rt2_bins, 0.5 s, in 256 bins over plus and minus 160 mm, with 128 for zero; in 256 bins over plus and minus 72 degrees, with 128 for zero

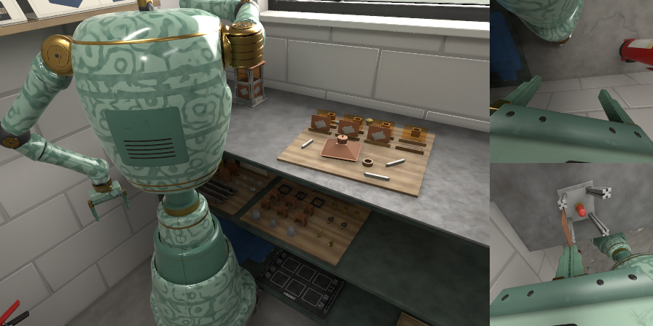R 511 -5 1119, -16 11 -98, -60 -80 0, 1. L 131 324 646, 1 1 -100, -56 83 0, 110. Base. Camera -871 -263 1497, 84 4 -54, 1 -100 -6

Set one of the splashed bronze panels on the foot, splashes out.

0 132 125 123 133 134 128 255 128 128 128 128 128 128 0 128 128 128
